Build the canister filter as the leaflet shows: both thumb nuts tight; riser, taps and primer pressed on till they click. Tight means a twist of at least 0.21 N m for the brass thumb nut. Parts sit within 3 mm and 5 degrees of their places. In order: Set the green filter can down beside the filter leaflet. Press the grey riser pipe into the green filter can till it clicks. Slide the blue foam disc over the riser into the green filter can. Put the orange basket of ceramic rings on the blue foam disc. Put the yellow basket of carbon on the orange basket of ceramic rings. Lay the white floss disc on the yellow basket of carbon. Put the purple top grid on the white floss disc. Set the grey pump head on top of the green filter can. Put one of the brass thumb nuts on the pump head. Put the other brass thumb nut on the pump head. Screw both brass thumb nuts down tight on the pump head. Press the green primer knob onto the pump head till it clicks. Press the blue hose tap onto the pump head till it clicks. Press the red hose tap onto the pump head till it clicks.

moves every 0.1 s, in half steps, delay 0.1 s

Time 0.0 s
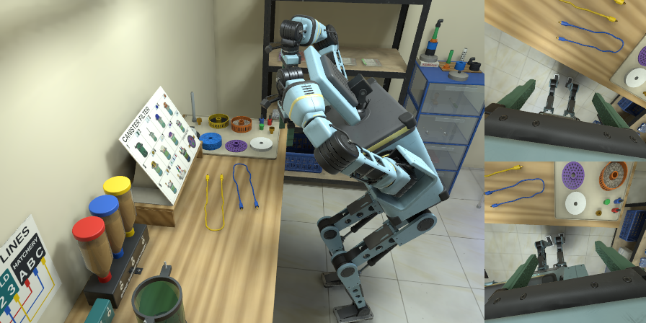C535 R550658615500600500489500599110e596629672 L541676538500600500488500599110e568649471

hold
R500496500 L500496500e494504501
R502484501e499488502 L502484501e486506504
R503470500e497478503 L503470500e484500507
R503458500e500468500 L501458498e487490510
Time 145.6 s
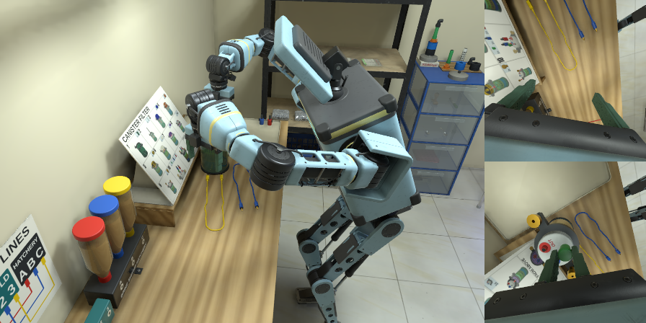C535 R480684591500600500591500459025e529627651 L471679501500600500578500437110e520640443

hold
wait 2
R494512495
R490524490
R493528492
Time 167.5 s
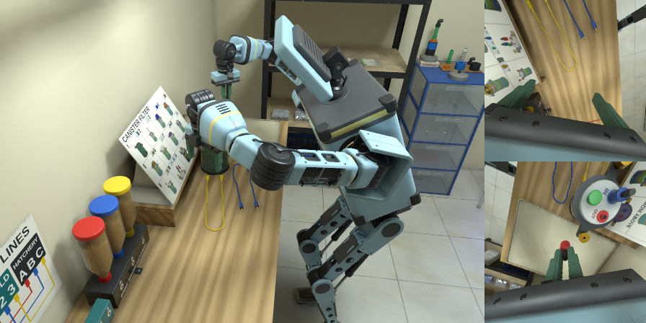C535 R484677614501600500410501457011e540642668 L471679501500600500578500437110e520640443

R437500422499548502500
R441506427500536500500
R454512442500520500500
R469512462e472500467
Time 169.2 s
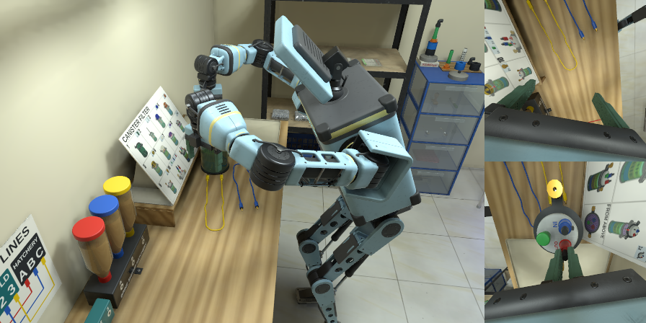C535 R469686596500600500401500490011e523639651 L471679501500600500578500437110e520640443

R500506500500500500500
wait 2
R500514500
R500522500
R500528500
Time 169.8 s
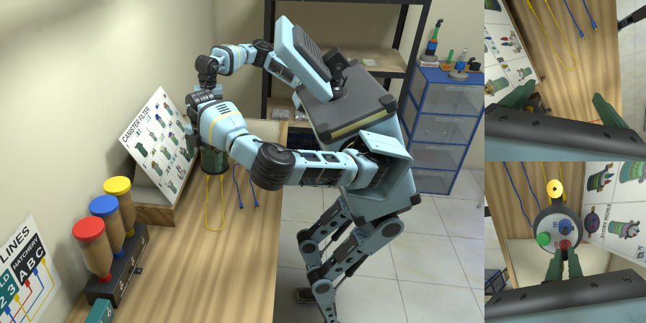C535 R469686596500600500401500490011e523638651 L471679501500600500578500437110e520640443

R499534502
R500534500
R500532500e496520505
R500522500
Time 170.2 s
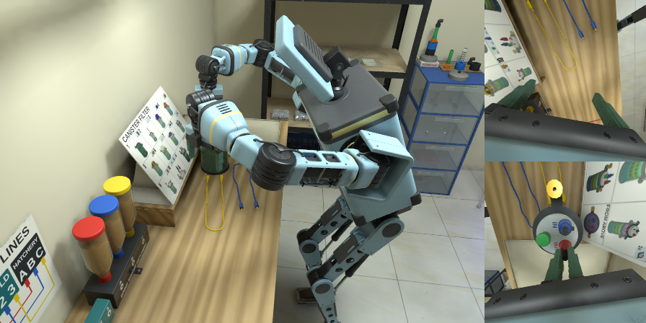C535 R469686596498600500401498490011e523638652 L472679501500600500578500437110e520640443

R500512500
R500504500
R500498500
R500496500
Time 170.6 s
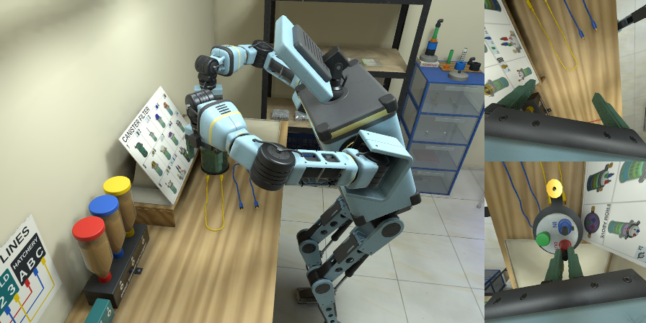C535 R469686596500600500401500490011e523639652 L471679501500600500578500437110e520640443

hold
hold
R500498500500500500513
R500500500
hold
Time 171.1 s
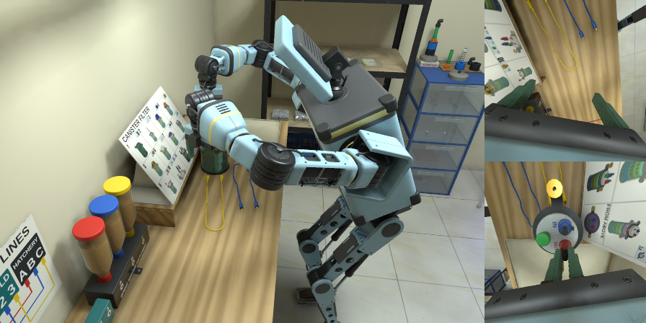C535 R469686596500600500401499490018e523639652 L471679501500600500578500437110e520640443

R500500500
R500482500
R502460501500500500540
R517444511500500500540
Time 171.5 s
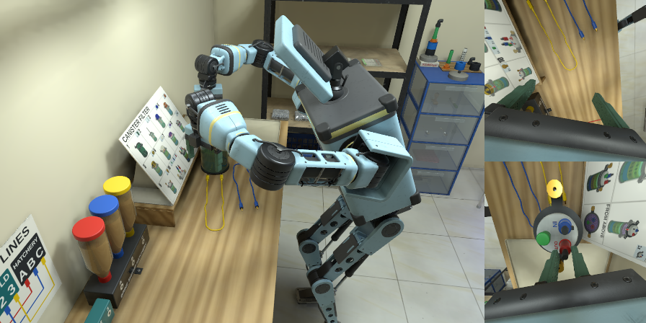C535 R469684596500600500401500490024e523638651 L471679501500600500578500437110e520640443

R534438525501500498540e523486519
R551452538500500500540
R562470547500500500540
R567478551500500500528e560496550
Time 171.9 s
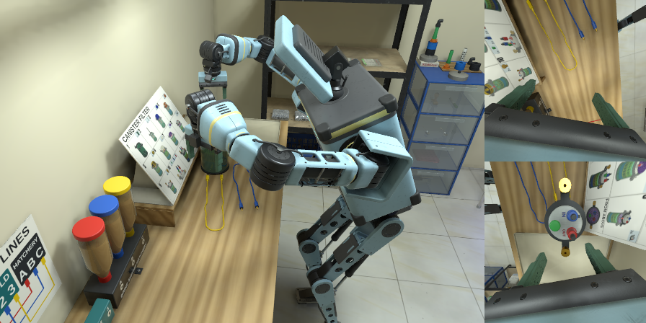C535 R475672601500600500401500490082e528635655 L471679501500600500578500437110e520640443

R563484546e557496543
R549488534e543502532
R534492525e527508521
R516496513
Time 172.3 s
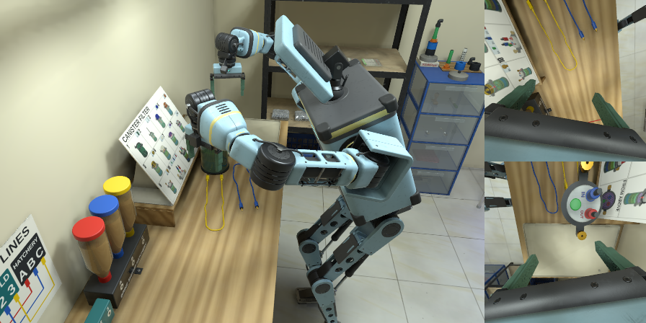C535 R489668611499600500401499490110e540635665 L471679501500600500578500437110e520640443

hold
hold
hold
hold
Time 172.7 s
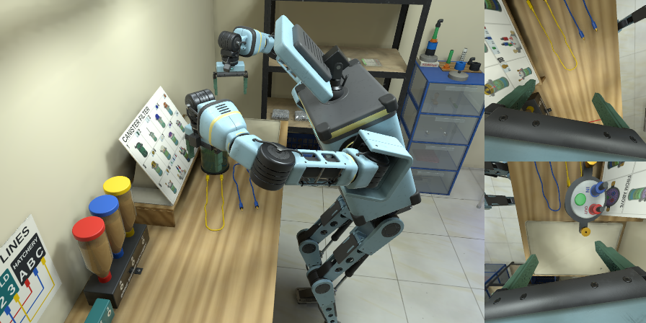C535 R491668613499600500401499490110e542636667 L471679501500600500578500437110e520640443

hold
hold
hold
hold
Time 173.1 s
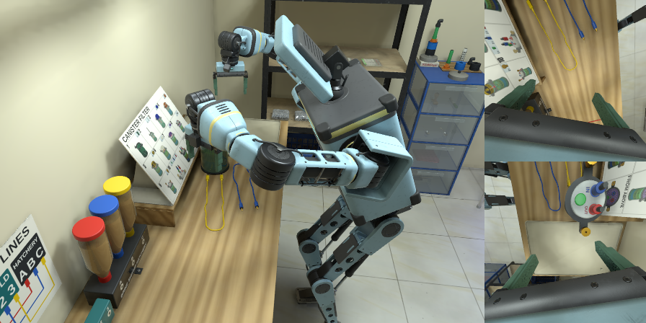C535 R491668613500600500401500490110e542636666 L471679501500600500578500437110e520640443

hold
hold
hold
hold
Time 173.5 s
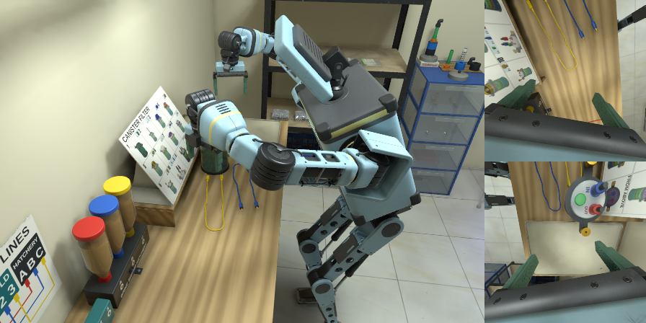C535 R491668613500600500401500490110e542636666 L471679501500600500578500437110e520640443

done
